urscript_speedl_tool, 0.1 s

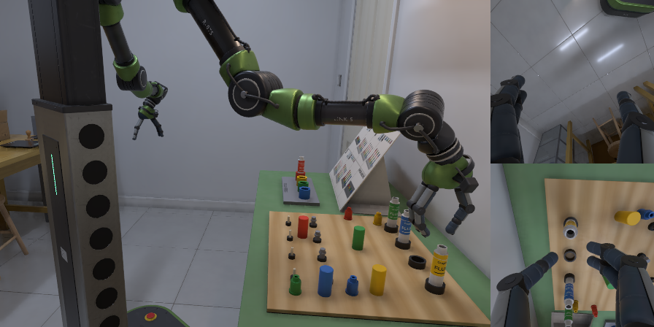R 394 297 640, -1 100 0, -100 -1 -5, 41, tips 0 -29 145, 12 29 147, -12 29 147. L -490 334 1743, 0 100 0, -70 0 -71, 126, tips 0 75 145, 12 -74 147, -12 -74 147. Base. Camera 433, 1 26 97, 100 -2 0

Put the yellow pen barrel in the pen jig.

speedl(in_tool([0.032, -0.006, 0.018, 0.00, 0.00, 0.03]), a=5) # right
rq_move(173) # right
set_thumb([0.000, 0.000, 0.000]) # right
set_index([0.000, 0.000, 0.000]) # right
set_middle([0.000, 0.000, 0.000]) # right
speedl(in_tool([0.000, 0.000, 0.000, 0.00, 0.00, 0.00]), a=5) # left
rq_move(0) # left
set_thumb([0.000, 0.000, 0.000]) # left
set_index([0.000, 0.000, 0.000]) # left
set_middle([0.000, 0.000, 0.000]) # left
set_base([0.000, 0.000, 0.00])
